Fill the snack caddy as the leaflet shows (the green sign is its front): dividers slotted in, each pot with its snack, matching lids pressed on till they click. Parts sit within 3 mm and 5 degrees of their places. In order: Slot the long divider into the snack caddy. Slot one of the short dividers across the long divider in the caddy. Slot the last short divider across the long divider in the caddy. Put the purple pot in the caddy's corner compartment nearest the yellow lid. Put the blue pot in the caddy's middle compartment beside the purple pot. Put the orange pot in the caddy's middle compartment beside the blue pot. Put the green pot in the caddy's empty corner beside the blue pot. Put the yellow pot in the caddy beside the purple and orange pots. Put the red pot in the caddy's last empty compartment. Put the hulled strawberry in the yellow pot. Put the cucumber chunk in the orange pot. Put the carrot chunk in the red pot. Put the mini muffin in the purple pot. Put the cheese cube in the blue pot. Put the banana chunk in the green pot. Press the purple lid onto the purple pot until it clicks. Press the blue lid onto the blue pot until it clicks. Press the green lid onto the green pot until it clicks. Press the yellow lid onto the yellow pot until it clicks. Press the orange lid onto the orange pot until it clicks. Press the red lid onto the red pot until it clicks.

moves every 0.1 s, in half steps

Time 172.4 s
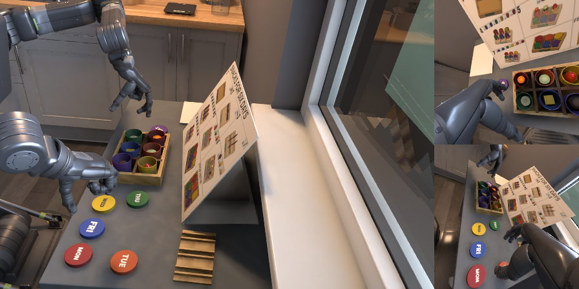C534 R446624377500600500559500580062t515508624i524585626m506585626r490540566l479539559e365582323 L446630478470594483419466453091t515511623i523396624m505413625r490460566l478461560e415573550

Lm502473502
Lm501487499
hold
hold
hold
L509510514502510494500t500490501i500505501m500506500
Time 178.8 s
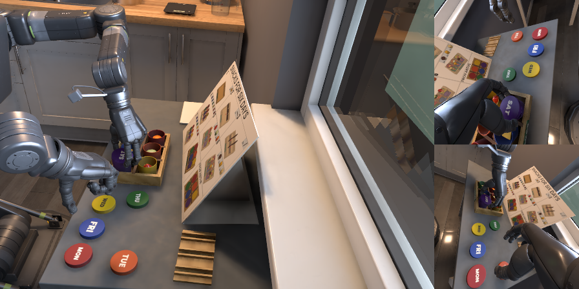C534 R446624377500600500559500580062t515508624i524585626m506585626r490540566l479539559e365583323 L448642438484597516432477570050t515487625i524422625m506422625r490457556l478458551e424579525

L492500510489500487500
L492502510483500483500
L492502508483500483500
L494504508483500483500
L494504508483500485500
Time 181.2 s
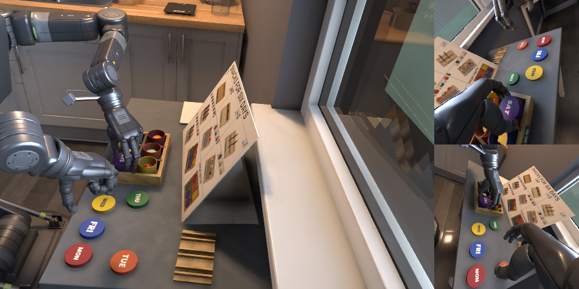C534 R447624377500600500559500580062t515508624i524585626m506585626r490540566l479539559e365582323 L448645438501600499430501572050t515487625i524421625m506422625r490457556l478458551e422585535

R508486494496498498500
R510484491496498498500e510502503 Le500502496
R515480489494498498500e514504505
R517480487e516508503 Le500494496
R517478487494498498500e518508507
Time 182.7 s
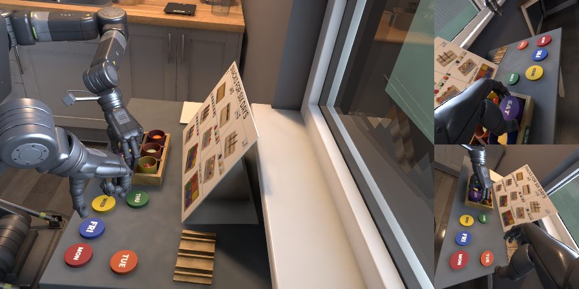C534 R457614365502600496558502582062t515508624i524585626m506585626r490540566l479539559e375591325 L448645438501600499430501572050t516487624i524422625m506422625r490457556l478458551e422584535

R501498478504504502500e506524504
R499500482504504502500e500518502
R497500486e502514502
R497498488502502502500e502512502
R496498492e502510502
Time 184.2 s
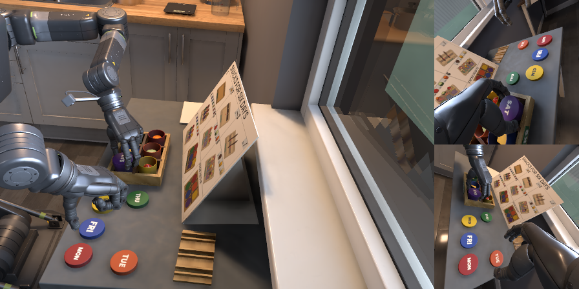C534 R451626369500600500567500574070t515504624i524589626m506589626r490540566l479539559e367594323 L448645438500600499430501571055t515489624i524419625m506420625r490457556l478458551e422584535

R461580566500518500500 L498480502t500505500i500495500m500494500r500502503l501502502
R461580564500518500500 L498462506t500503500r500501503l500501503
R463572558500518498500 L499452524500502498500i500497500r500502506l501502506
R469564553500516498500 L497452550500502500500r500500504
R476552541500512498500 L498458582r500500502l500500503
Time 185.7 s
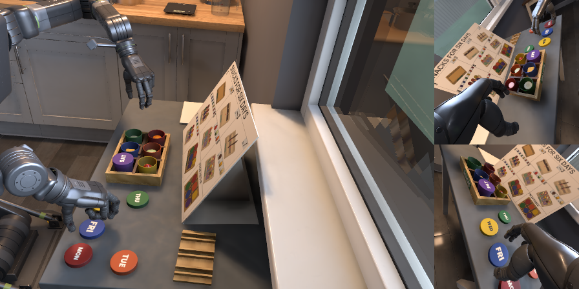C534 R441650386500600500580500560070t515504624i524589626m506589626r490540566l479539559e362594322 L447629498501600499431501572064t515493624i524414625m506414625r490460566l479461559e388579582

L498484618
L496486618
L496486618
L498486616
L498486610502502500500
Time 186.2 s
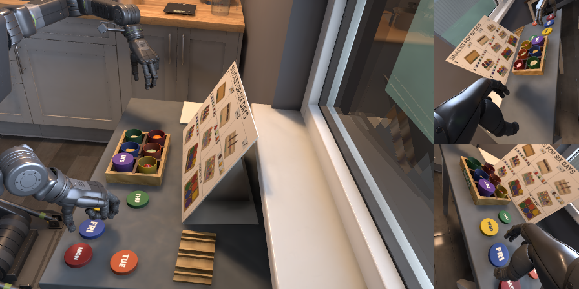C534 R441650387500600500580500560070t515504624i524589626m506589626r490540566l479539559e362594322 L447626526500600499431501572064t515493624i524414625m506414625r490460566l479461559e369582592

L499486598
L498490578
L498492546
hold
hold
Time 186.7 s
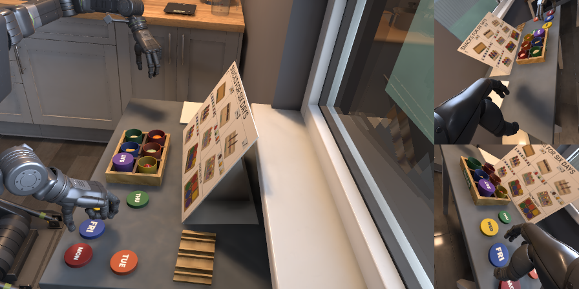C534 R441650387500600500580500560070t515504624i524589626m506589626r490540566l479539559e362594322 L447624542500600499432501573064t515493624i524414625m506414625r490460566l479461559e362583594

hold
hold
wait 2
L498500498
hold
hold
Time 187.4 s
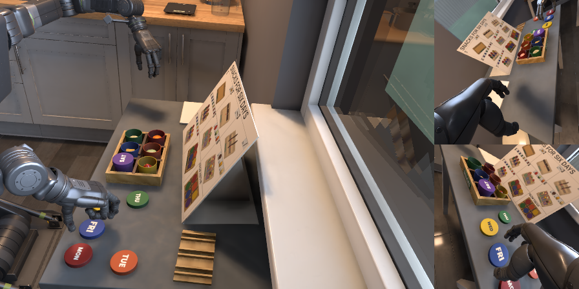C534 R441650387500600500580500560070t515504624i524589626m506589626r490540566l479539559e362594322 L447624542500600500432500573064t515493624i524414625m506414625r490460566l479461559e362583594

L500498500
hold
R500502500t500503500i500499500m500497500
R498516500t500505500i500497500m500495500
R498530500
R498530500t500504500i500497500m500495500
R500522500t500504500i500496500m500495500
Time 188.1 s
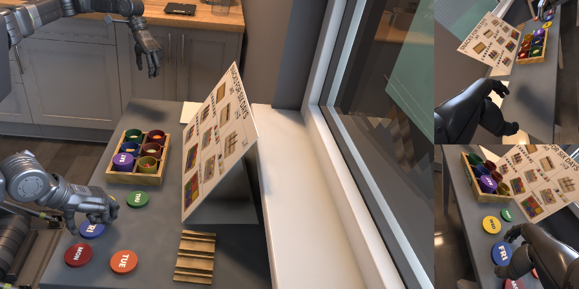C534 R441655387500600500580500560061t515509624i524586626m506584626r490540566l479539559e362595323 L447624542500600500432500573064t515493624i524414625m506414625r490460566l479461559e362583594

Rt500504500m500495500
Rt500504500i500496500m500494500
Rt500504500i500496500
Rt500499500i500496500m500500499
Ri500495500
Rt500502500i500500499m500498500
Rt500508499i500498499m500495499r500500498l500500499
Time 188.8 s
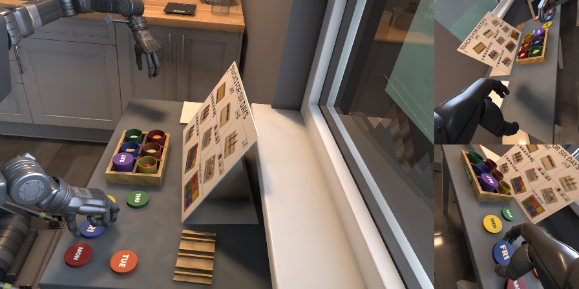C534 R441656387500600500580500560054t515511625i524580625m506580625r490540566l479539559e363596323 L447624542500600500432500573064t515493624i524414625m506414625r490460566l479461559e362583594

Rt500511499i500497499m500494499r500500497l500500497
Rl501500497
Ri499496500r500500497
Rr500500497l501501498
R498494500t500508499l500500498
R498480500t500507500i500497500m500496500r500500497l500500498
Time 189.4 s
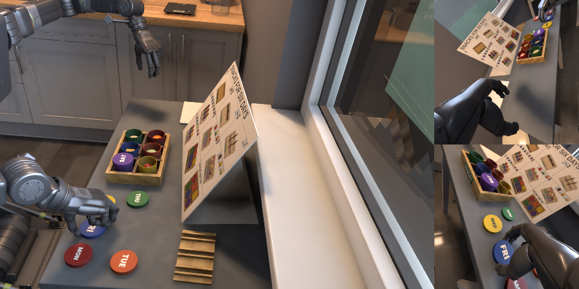C534 R441656387500600500580500560051t515513624i523579625m506579625r490540561l479540555e363596323 L447624542500600500432500573064t515493624i524414625m506414625r490460566l479461559e362583594

R500460502500506500500t500506500r500501498l500501498
R502442506500518504500i500498500
R503440520502530506500t501505499r500502499
R506444538502536508500m500497499l500500501 L498498500
R507458554500538508500r500501500
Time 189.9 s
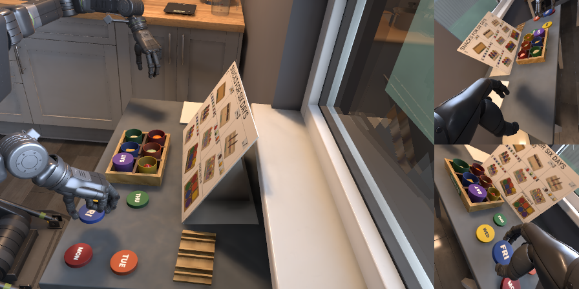C534 R441644390496600501589503546052t516512624i524579625m506579625r490541559l479541553e366597323 L447624542500600500432500573064t515493624i524414625m506414625r490460566l479461559e362583594

R509468563500540508500t500505500r500500501e582562534
R511478567500542508500e592560545 Le500494500
R511484569500542506500
R510488571500540506500
R508492571500540508500
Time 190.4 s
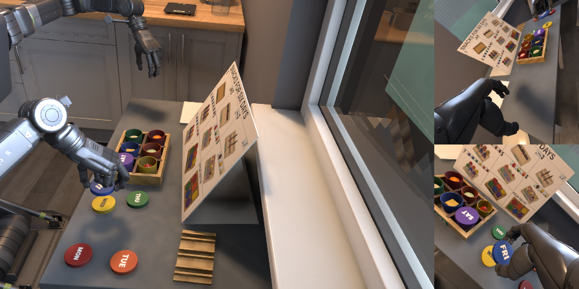C534 R444639407491600503599509513052t516512624i524579625m506579625r490541560l478541554e387612335 L447624542500600500432500573064t515493624i524414625m506414625r490460566l479461559e362582594

R509494569500540508500r500500501
R509494569500540508500
R509496569500540508500e582502580
R508494571502540508500e580478576
R511494569500542506500e574462572
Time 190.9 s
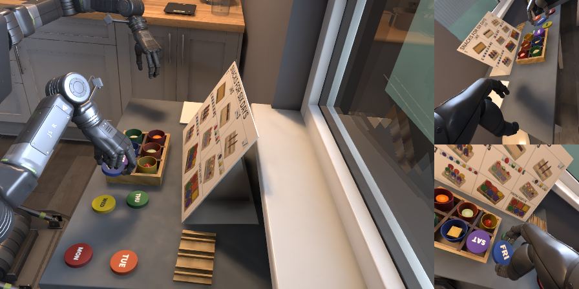C534 R446638424486599507597516480052t516512624i524579625m506579625r490541560l478541554e408615354 L447624542500600500432500573064t515493624i524414625m506414625r490460566l479461559e362582594

R509494569500542508500e568460576
R509494569500540508500e560458577
R509496569502540508500e554454575
R511496567502540506500e548448573
R511496567502542506500e540446574
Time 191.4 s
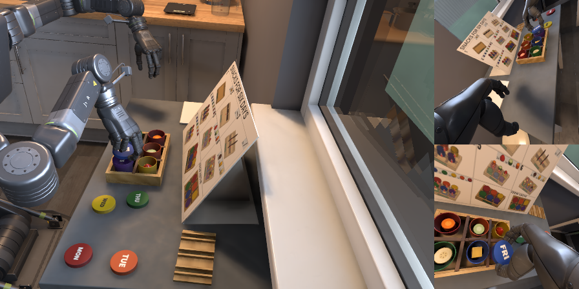C534 R449638441483598513583521448052t516512624i524579625m506579625r490541560l478541554e423605373 L447624542500600500432500573064t515493624i524414625m506414625r490460566l479461559e362583594

R509500563502538506500e532454572
R505504554502530506500e523464563
R502508536500520504500e516478543
R501502518500510502500e507488522
hold
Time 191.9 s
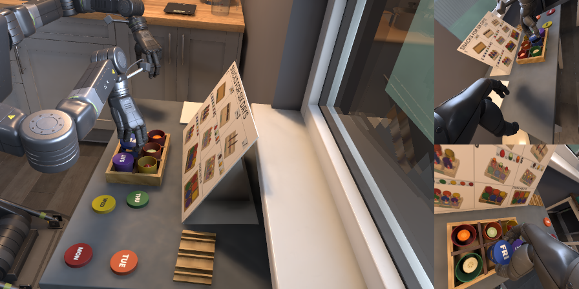C534 R450639453482597517568525431052t516512624i524579625m506579625r490541560l478541554e428597386 L447624542500600500432500573064t515493624i524414625m506414625r490460566l479461559e362583594

R498496498502500500500
hold
R498498498t499507500m500496500l501499501
R498504498498500498500t499512499i499496500m500494499r500500499l501500500
R498508496t500514499i499494500m500493499r500501498l500501498e502492502
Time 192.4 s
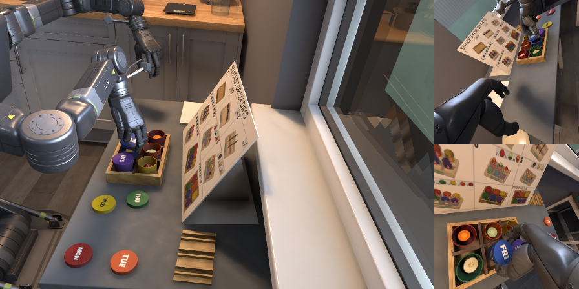C534 R450639453482597517568525431052t515513624i524579625m506579625r490541560l479540555e428597386 L447624542500600500432500573064t515493624i524414625m506414625r490460566l479461559e362582594

R496510496496500498500m500492498r500501497l500500498e502488502
R498508496t501514498i500493499l500500498e502486500
R498510498r499501498l500501498e502490502
R496506502r499501498e502488502
R494502504500500498500e502482506
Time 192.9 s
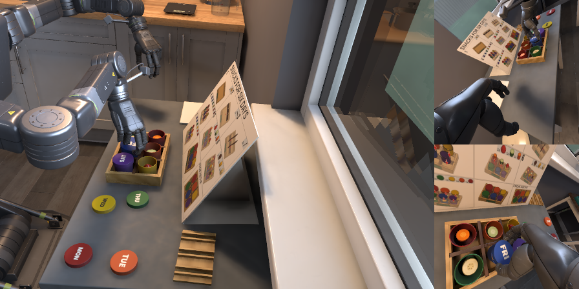C534 R450642453483597515568523430051t515513624i524579625m506579625r490543557l478542551e429594386 L447624542500600500432500573064t515493624i524414625m506414625r490460566l479461559e362583594

R492498506494500492500e505472514
R492500506487500487500e507462526
R492502506483500485500e508456534
R492500506483500483500e506454536
R492502504483500483500e504456538
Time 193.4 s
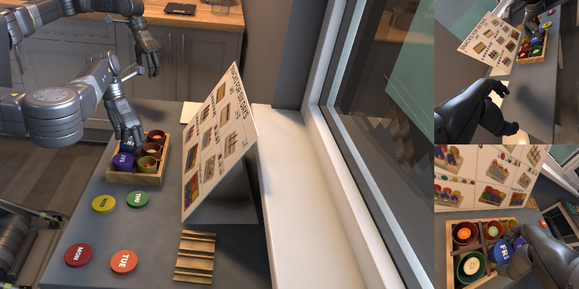C534 R449643454493600506569509429051t515513624i524579625m506579625r490543556l478542551e430585392 L447624542500600500432500573064t515493624i524414625m506414625r490460566l479461559e362583594

R494502502485500483500e502458540
R496502500491500490500e501468528
R498504498e499478514
R502504496e498482506
R502506494e498484506
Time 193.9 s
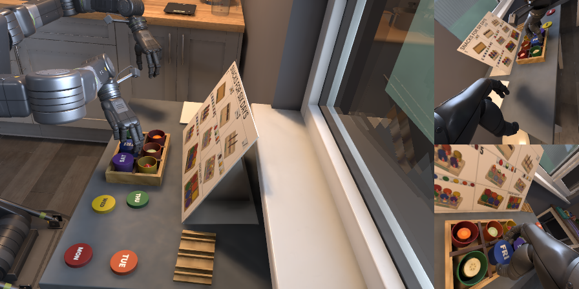C534 R449644454501600498570498428051t515513624i524579625m506579625r490543556l478542551e430578397 L447624542500600500432501573064t515493624i524414625m506414625r490460566l479461559e362582594

R500508496e500488508
R498506498e500488508
R498506498e500492506
hold
hold
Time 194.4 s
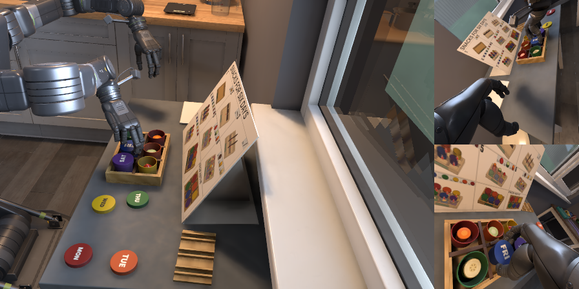C534 R449645454501600499570499428050t515513624i524578625m506578625r490543556l478542551e430575398 L447624542500600500432501573064t515493624i524414625m506414625r490460566l479461559e362583594

R498498498
hold
Rt502514499i498494500
hold
hold
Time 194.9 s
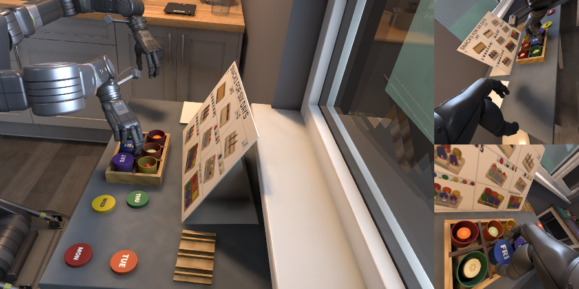C534 R449645454500600499570499428051t516513624i523579626m506578625r490543556l478542551e430575398 L447624542500600500432500573064t515493624i524414625m506414625r490460566l479461559e362583594

hold
R496498502498510500500
R492496504498518500500
R492498504500516500500
R496498502
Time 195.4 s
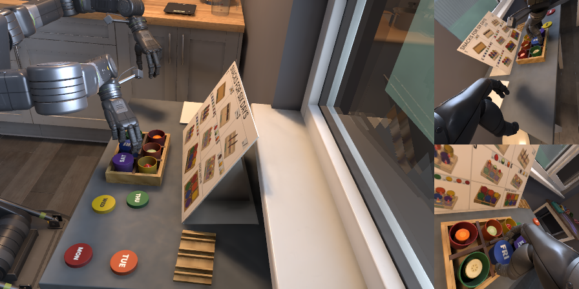C534 R448645455500600498563498423051t516513624i523579626m506578625r490543556l478542551e430576400 L447624542500600500432500573064t515493624i524414625m506414625r490460566l479461559e362583594

hold
R498498498
hold
hold
Rt499514498i500494499
R498498496
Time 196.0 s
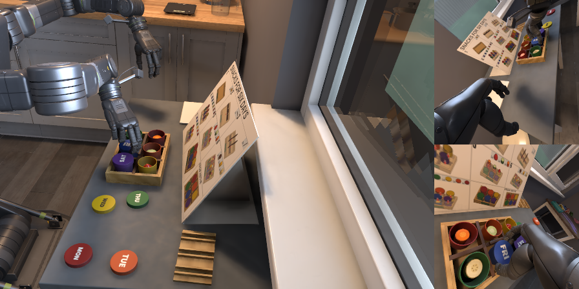C534 R448645455500600498563499422051t516513624i523579626m506578625r490543556l478542551e430576400 L447624542500600500432501573064t515493624i524414625m506414625r490460566l479461559e362583594

hold
hold
hold
Rt500511499i499496500m500494499
R498500498500498500500t500504500i500499500m500498500
Rt500499500i500501500m500501500
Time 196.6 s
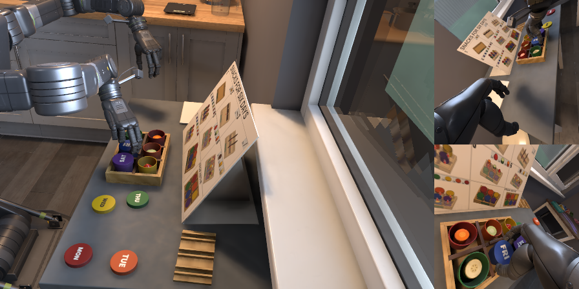C534 R448645455500600498564499423052t515512624i524579626m506579625r490543556l478542551e430576400 L447624542500600500432500573064t515493624i524414625m506414625r490460566l479461559e362583594

Rt500499500i500501500m500501500
R498498498t500498500i500502500m500502500
R498496498t500498500i500502500m500502500
R498480498t500495500i500506500m500506500r500499501l500499501e496474506
R500464494t500493500i500508500m500508500r500500503l500500503e492454504
R507460474500498500500t500495500r500498505l500499504e489452479
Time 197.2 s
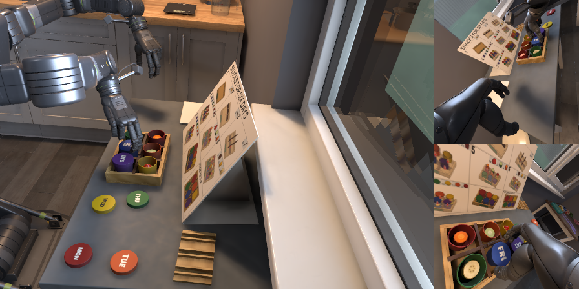C534 R448641454500600498564498423067t515506624i524588626m506587625r490543558l478542553e429571400 L447624542500600500432501573064t515493624i524414625m506414625r490460566l479461559e362583594

R515472449500496500500r500499503l501497504e491474447
R524484421502492500500r501497504l501498505e490500417
R529494403502488500500r501498504e483504397
R533498396502486500500
R531502395500486500500r500500502l500500502
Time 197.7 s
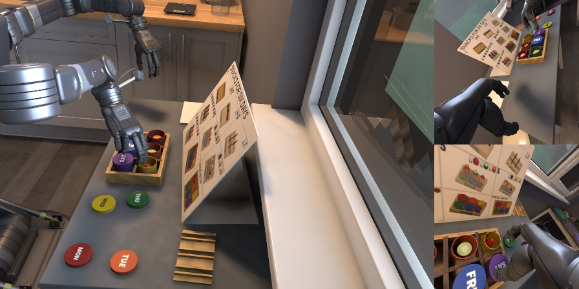C534 R454638436500600499569499428070t515504624i524589626m506589625r491539564l479539558e425568380 L447624542500600500432501573064t515493624i524414625m506414625r490460566l479461559e362582594

R531512397500486500500
R531520401502486500500r499501501e459510406
R526532413502488500500e464518424
R519542433502490500500e473520447
R510548460500492498500r500500501
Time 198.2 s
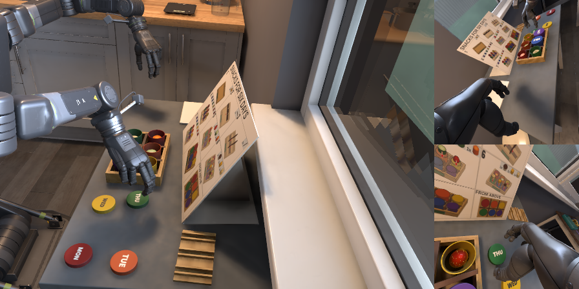C534 R462646413499600500577501437070t515504624i524589626m506589625r490540566l478539560e417572359 L447624542500600500432500573064t515493624i524414625m506414625r490460566l479461559e362583594

R505544480500494498500
R498528494
hold
R498500500
hold
hold
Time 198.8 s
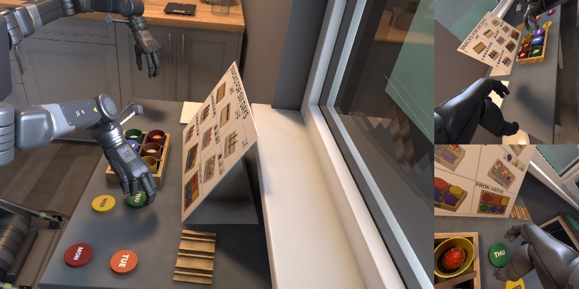C534 R462651412500600500579500438070t515504624i524589626m506589625r490540566l478539560e416575358 L447624542500600500432500573064t515493624i524414625m506414625r490460566l479461559e362582594

R498514500t500505500i500496500m500495500
R498530502
R498532500t500505500i500496500m500495500
R498520500500500500500t500504500i500496500m501495500
R498508498t500504500i500495500m501495500
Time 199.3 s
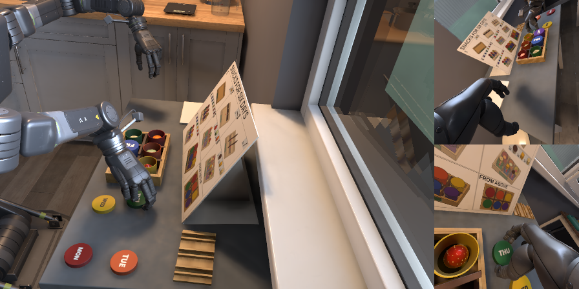C534 R462656413500600500579500438058t515510624i524584626m506582625r490540566l478539560e417578359 L447624542500600500432500573064t515493624i524414625m506414625r490460566l479461559e362582594

Rt500504500m500495500
Rt500504500i500495500m500495500
Rt499500500i500495500m500499500
Ri500495500
Ri500495500m500501500
Ri500495500
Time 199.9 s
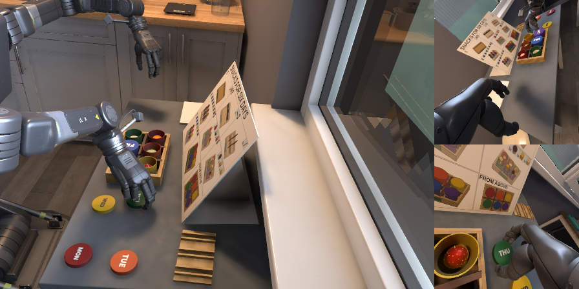C534 R462656413500600500579500438054t515511624i524579626m506580625r490540566l478539560e417578359 L447624542500600500432500573064t515493624i524414625m506414625r490460566l479461559e362582594

Rt500502500i500499500m500499500
Rt501507500i500497500m500497500r500500499l501500499
Rt501510499i499496499m500495499r500500497l501500497
Ri499495499
Rt501509499i499494499m500495499r500500497l501500497
Rr500500497l501500497
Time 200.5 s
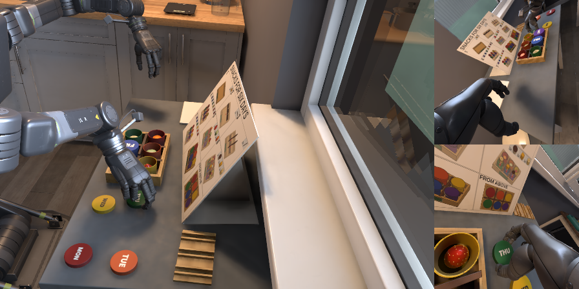C534 R462656413500600500579500438052t515512624i524578625m506579625r490540563l479539556e417578359 L447624542500600500432500573064t515493624i524414625m506414625r490460566l479461559e362582594

hold
Rr500500497l500500498
Rr500501497l500500498
hold
Rt500509500r500501498l500501498
R498500498
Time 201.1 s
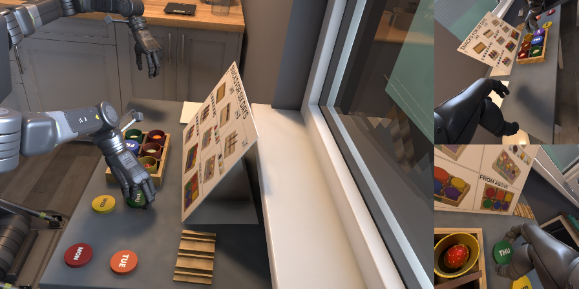C534 R462656413500600500579500438051t515512624i524578625m506579625r490541558l479540552e417578359 L447624542500600500432500573064t515493624i524414625m506414625r490460566l479461559e362582594

R498490498t500507500i500496500m500496500r500501499l500501499
R498474498m500497500r500502499l500501500
R496448506502500502500t500506500r499502500e494468498
R493430518504498504500r499501501l500500501
R487430549506498508500r500500502
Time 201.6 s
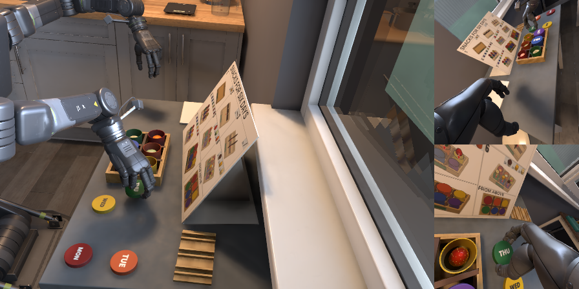C534 R461646415498600502579503439052t515512625i524578625m506579625r490542558l478541553e416574358 L447624542500600500432500573064t515493624i524414625m506414625r490460566l479461559e362583594

R484442577505498510500i500497500l501500501
R479462601507496510500t501506500r500499501l501500501e534480572
R478476609508496508500t501505499m500498499e536486580
R476484611508496508500r500500501e534492582
R474488609507498510500r500500501e532500586
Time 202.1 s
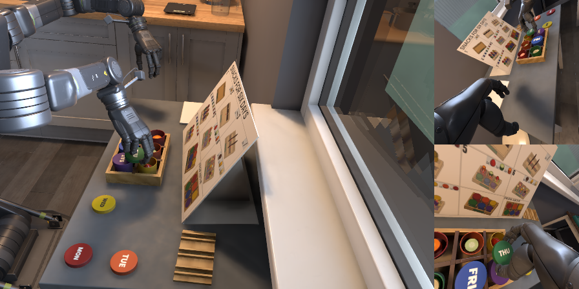C534 R456639440490599507580512441052t515512624i524578626m506579625r490542560l479541554e424569374 L447624542500600500432500573064t515493624i524414625m506414625r490460566l479461559e362583594

R474492609507498510500m500498500l500499501e528504588
R476494609509496510500t500505500e523508591
R477494603510496508500e518510585
R479496591508498508500e512508575
R482502571506498506500
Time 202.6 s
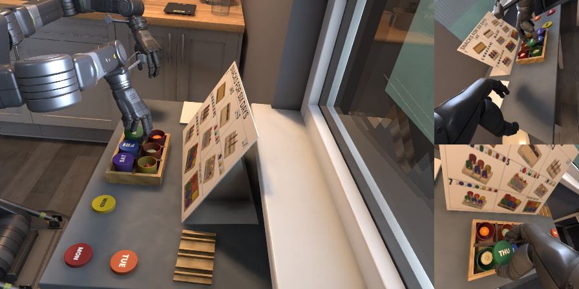C534 R451638466482597513580522444052t515511624i524578626m506579625r490541560l478540555e429570395 L447624542500600500432500573064t515493624i524414625m506414625r490460566l479461559e362583594

R487506551
R493506526
R498502508502500500500
hold
hold
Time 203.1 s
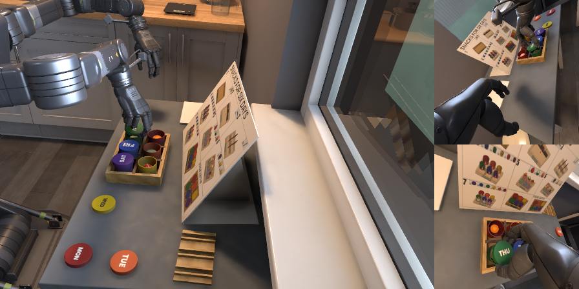C534 R450639471480597514580524445052t515511624i524578626m506579625r490541560l478540555e429572401 L447624542500600500432500573064t515493624i524414625m506414625r490460566l479461559e362583594

hold
R498500498t501510499i499495499m500496499
R498504498498500500500t501514499i499493499m500494499r500500498l500501499
R498508498t501515499l501501498
R498510498i499493499m500493499r500501497
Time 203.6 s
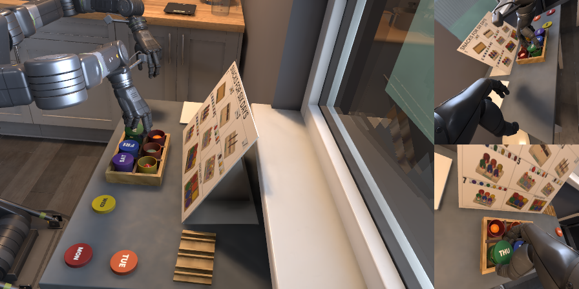C534 R450640471480597513580524444051t515513624i524578625m506579625r490542559l479541553e430573401 L447624542500600500432500573064t515493624i524414625m506414625r490460566l479461559e362583594

R498510500l500501498
R494506502i499492499r500501498
R492502504498498496500
R490500503493498490500
R490500503489500483500
